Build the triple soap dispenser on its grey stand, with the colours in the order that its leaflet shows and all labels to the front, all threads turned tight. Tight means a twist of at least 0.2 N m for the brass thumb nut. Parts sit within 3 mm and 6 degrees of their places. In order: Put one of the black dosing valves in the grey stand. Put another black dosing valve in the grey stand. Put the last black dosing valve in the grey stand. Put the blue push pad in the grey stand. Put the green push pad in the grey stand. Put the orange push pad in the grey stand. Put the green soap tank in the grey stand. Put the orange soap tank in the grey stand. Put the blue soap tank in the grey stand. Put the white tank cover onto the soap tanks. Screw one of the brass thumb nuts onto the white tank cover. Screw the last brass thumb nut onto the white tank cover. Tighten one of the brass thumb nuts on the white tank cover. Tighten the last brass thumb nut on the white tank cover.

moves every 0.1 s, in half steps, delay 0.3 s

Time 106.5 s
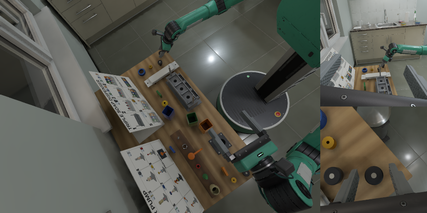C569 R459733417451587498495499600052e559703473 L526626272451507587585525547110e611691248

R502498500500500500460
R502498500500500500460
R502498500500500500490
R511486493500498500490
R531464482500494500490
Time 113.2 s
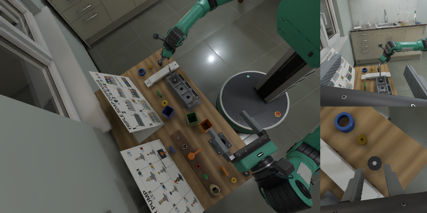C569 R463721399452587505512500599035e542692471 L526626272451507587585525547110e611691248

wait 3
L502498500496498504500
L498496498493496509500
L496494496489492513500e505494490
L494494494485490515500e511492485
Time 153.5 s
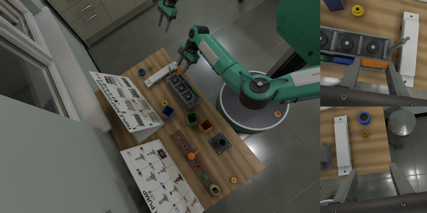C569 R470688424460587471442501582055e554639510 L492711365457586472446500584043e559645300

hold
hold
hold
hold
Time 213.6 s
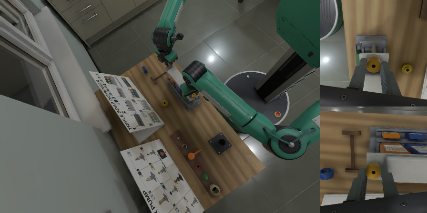C569 R478697368500600500559500419024e511645455 L507696322501600500403501476024e575651259

R506498496500614498500 L502500498500604500500
R506498496500614500500 L502500498500604500500
R506498496500614500500 L502500498500604500500
R506498496498614500500 L502500498500604500500
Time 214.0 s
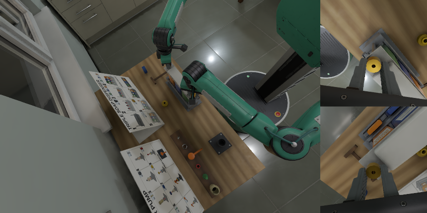C569 R478697368500600500481500402024e512646455 L507696322501600500412501548024e574647258

R506498494498612500500 L502500498500604498500
R506498494498612500500 L502500498500604498500
R506498494498614500500 L502500498500604500500
R506498494498614500500 L502500498500602500500
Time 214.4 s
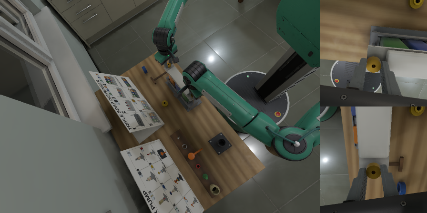C569 R478697369500600501416500446024e512648455 L507696322500600500468500595024e574645258

R504498494498612500500 L502500498500602500500
R504498494498614500500 L502500498502604500500
R504498494498614500500 L502500498502602500500
R504498494498612500500 L502500498500602500500
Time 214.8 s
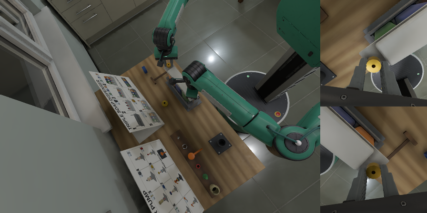C569 R478697369500600501403500525024e512651455 L507696322501600499542500591024e574642257

R504498494500612500500 L502500498500602500500
R504498494500614500500 L502500498502604500500
R504498494500614500500 L502500498502604500500
R502498494500614502500 L502500498500602500500
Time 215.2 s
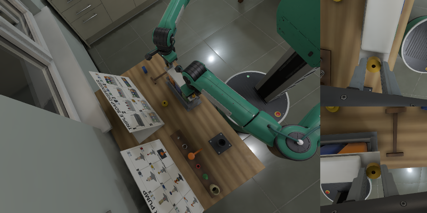C569 R478697368500600500452500588024e513653454 L507696322501600499592500539024e574640257

R502498496500614502500 L502500498500602500500
R504498496500612500500 L502500498500602500500
R504498496500614500500 L502500498500604500500
R504498496500614500500 L502500496500604500500
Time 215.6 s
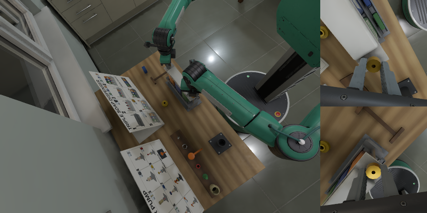C569 R478697368500600500531500595024e513656453 L507696322500600500594500466024e574639257

R504498496500616500500 L502500496500604500500
R504498498500614500500 L502500496500602500500
R506498498500588500500 L502500496500580500500
R506498498500546500500 L502500496500542500500
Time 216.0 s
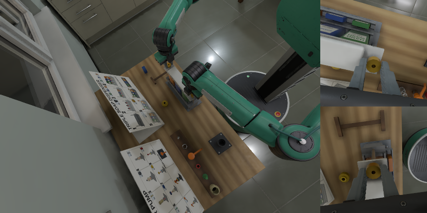C569 R478697368500600500591500542024e514660452 L507696322500600500545500411024e574637257

hold
hold
R506498498500500500510 L502500496498498500510
R506498498500500500507 L502500496498498500507
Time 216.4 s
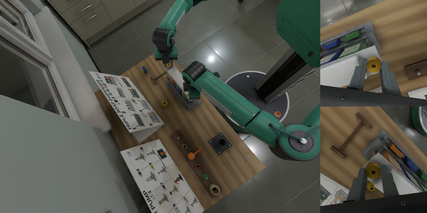C569 R478697368500600500600500492024e515662451 L507696322501600500500500400024e573637257

hold
hold
R502498502500492500500 L502498502500494500500
R502498500500454500500 L502496502500458502500
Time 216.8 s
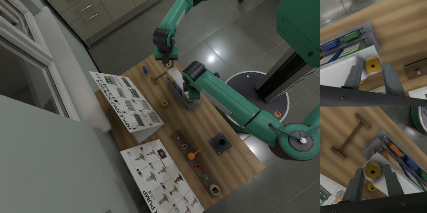C569 R478697368500600500600500492031e515662451 L507697321501600499501499400031e573637257

R502498500500414500500 L504496500500420502500
R502496500500392500500 L504498498500402500500
R502496500500388502500 L504500500500398500500
R504498498500386500500 L502498500500396500500
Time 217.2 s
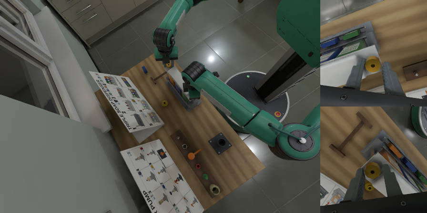C569 R478697368501600500599499514031e514661452 L506696322500600499521499402031e573637257

R504498498500388500500 L502498500500398502500
R502496500498388500500 L502498500500398502500
R502498500498386500500 L504498500500396502500
R502496500500386500500 L504496500500396500500
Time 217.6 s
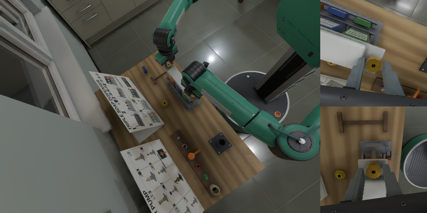C569 R479697368501600500558499582031e513657453 L506696321501600500581499442031e573638257

R502496500500386502500 L504498500500398500500e500518504
R502498500500386502500 L502498498500398500500
R504498500500386500500 L504500500500396500500
R504496498500388500500 L502498500498398502500
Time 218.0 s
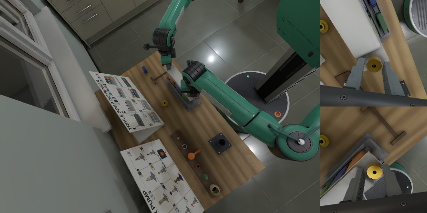C569 R478696368501600500480500598031e513654454 L507696322501600500599499513031e574640257

R502498498500388500500 L504498500498398502500
R502498500500388500500 L504498500500398500500
R502496500500386500500 L504498498500396500500
R504496500500388500500 L502498500500398500500
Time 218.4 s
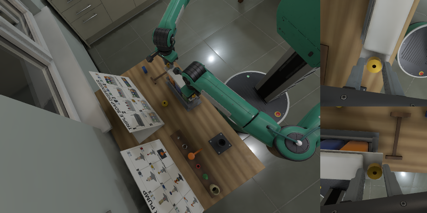C569 R478697368500600500414500551031e512651454 L506696322501600500564500577031e574643258

R504498500500386500500 L502498500500398502500
R502498500500388500500 L502498500500398502500
R502496498500386500500 L502498498498396500500
R502496498500386500500 L504498500500396500500
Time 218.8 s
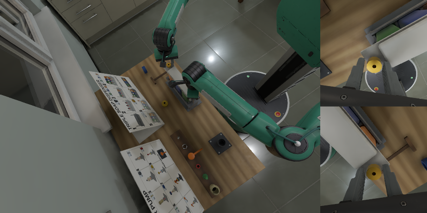C569 R478697368500600500404500472031e512649455 L507697322501600500495500600031e574645258

R502498500500386500500 L504498500500396500500
R502498500500386500500 L504498498500396500500
R504496500500386500500 L502498500500396500500
R504498500500386500500 L502498500500398500500
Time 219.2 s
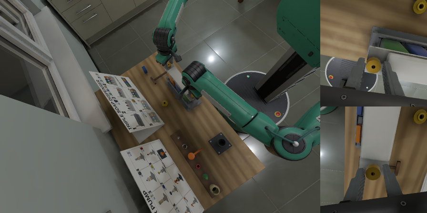C569 R478697368500600500455500411031e512647455 L507697322501600500428500570031e574647258

R502498500500388500500 L502498500500398500500
R502498500500388500500 L502498498498398500500
R502496498500396500500 L504498498498406500500
R504496498500432500500 L504498500500438500500
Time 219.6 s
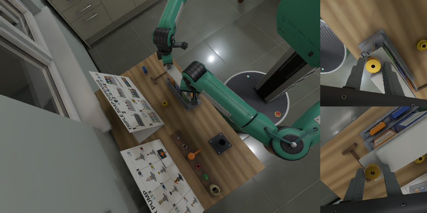C569 R478697368500600500536500407031e512645456 L507696322501600500400501502031e574650259

hold
R504498500500496502500
R502498500
R502498500500500500500
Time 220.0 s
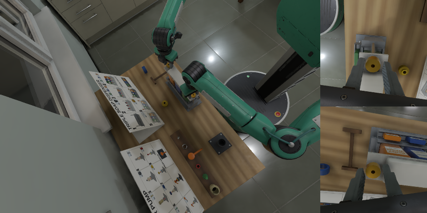C569 R478696368501600500582499443031e511644456 L507696322501600500414501449031e575652260

hold
hold
R504498498500500500469 L504498498500500502469
hold
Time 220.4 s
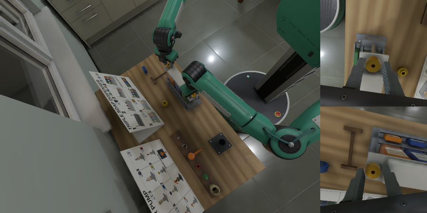C569 R478696368500600500583500444031e511644456 L507696322501600500414501449031e575652260

hold
hold
R504498498500508500500 L502498498500506500500
R504498498500546500500 L502498498500540500500
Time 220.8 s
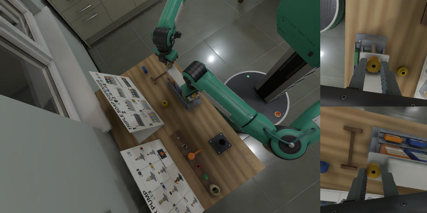C569 R478696368500600500582500443024e511644456 L507696322501600500414500449024e575652259

R504498498500586500500 L502498498500578500500
R504498498500610500500 L502498498500600500500
R506498498500614500500e497504492 L502498498500604500500
R506498498500614500500 L502498498500604500500
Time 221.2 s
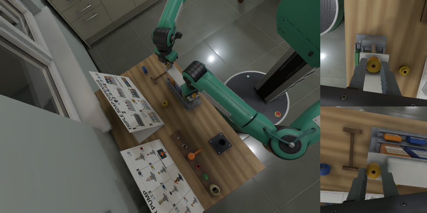C569 R478696368500600500569500427024e511645455 L507696322501600500406501467024e575651259

R506498498500614500500 L502498498500602500500
R506498496500614500500 L502498498500602500500
R506498496500614498500 L502498498500604500500
R506498496500614498500 L502498498500604500500
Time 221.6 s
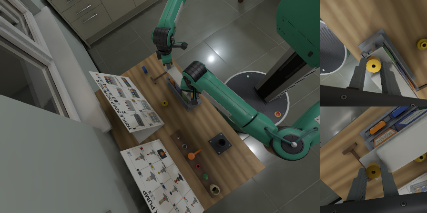C569 R478696368500600500494500400024e512646456 L507696322501600500408500539024e574648258

R506498496500614500500 L502498498500604500500
R506498494500614500500 L502498498500604500500
R506498494498614500500 L502498498500604500500
R506498494498616500500 L502498498500604500500
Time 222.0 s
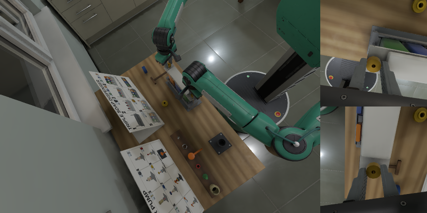C569 R478697369500600500423500437024e512648455 L507696322501600500459500591024e574645257

R504498494498614500500 L502498498500602500500
R504498494498614500500 L502498498500602500500
R504498494498614500500 L502498498500602500500
R504498494500614500500 L502498498500602500500
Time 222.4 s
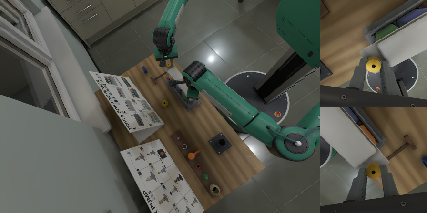C569 R478697369500600501401500514024e512650455 L507696322501600500533500594024e574643257

R502498494500614500500 L502498498500602500500
R502498494500614502500 L502498498500602500500
R502498494500614502500 L502498498500602500500
R502498496500612502500 L502498498500602498500
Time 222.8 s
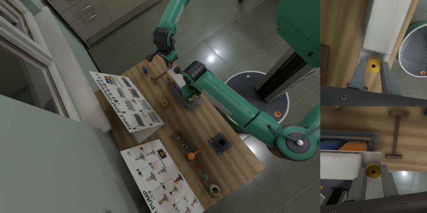C569 R478697369501600501443500582024e513653454 L507696322500600500588500547024e574641257

R502498496500614502500 L502498498500604498500
R502498496500614500500 L502498498500602500500
R502498496500614500500e502510494 L502498498500602500500
R502498498500614500500 L502498498500602500500
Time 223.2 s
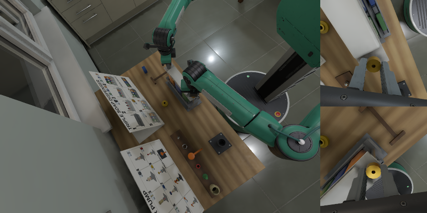C569 R478697368501600500521500598024e513656453 L507696322501600500597499474024e574639257

R504498498500614500500 L502498498500604500500
R504498498500614500500 L502498498500602500500
R504498498500606500500 L502498498500596500500
R504498498500568500500 L502498498500560500500
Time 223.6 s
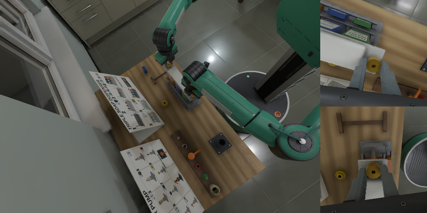C569 R478697368501600500586500550024e514659453 L507697322500600500553500415024e573638257

L502498498500522500500
hold
hold
R506498498500500500510 L502498498500500500510
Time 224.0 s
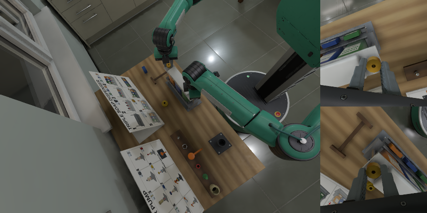C569 R478697368500600500600500492024e514661452 L507697322501600500502500400024e573637257

R506498498500500500507 L502498498500500500507
hold
hold
R502498502500492500500 L504498500500492500500
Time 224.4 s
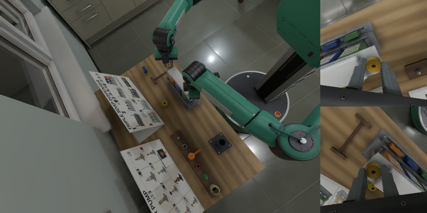C569 R478697368500600500600499491034e514661452 L506697322501600500501500400034e573637257

R502498500500454500500 L504498500500454500500
R502498500500414502500 L504498500500414500500
R502496498500394502500 L502498500500394500500
R502496500500390500500 L502500498500390502500
